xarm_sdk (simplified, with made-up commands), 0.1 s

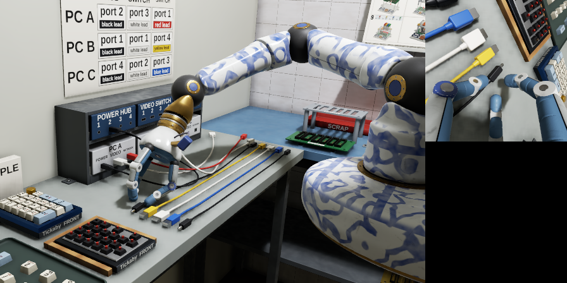R 494 266 21, -3 66 -75, 85 41 32, 28, tips 0 -21 146, 19 11 146, -19 11 146. Base. Camera -35 862 383, 50 -82 -29, -84 -54 6
arm.set_servo_cartesian([493.8, 266.0, 21.1, 156.7, -34.8, 129.8])
arm.set_gripper_position(165)
arm.move_thumb(0.0, -21.3, 146.4)
arm.move_index(19.3, 10.6, 146.4)
arm.move_middle(-19.3, 10.7, 146.4)
base.move(0.0, 0.0, 0.0)

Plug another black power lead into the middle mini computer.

arm.set_servo_cartesian([497.7, 266.1, 20.8, 156.8, -34.4, 129.7])
arm.set_gripper_position(167)
arm.move_thumb(0.0, -21.5, 146.4)
arm.move_index(19.2, 10.5, 146.0)
arm.move_middle(-19.2, 10.6, 146.0)
